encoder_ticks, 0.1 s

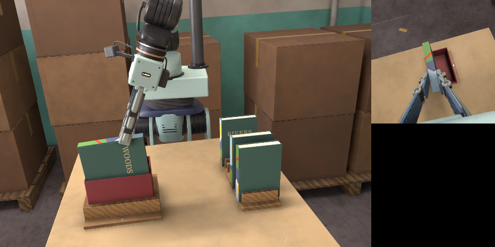R joints -17 44 -23 70 -6 64 86, 652 -61 211, 7 -37 -93, -99 -13 -2, 21. Torso joints 438. Base. Camera 1363 82 516, -93 -1 -38, 1 100 -6
1849,2554,1782,2848,1976,2778,3028,21,438,0,0,2048

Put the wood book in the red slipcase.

1825,2572,1769,2868,1960,2749,3059,0,438,0,0,2048
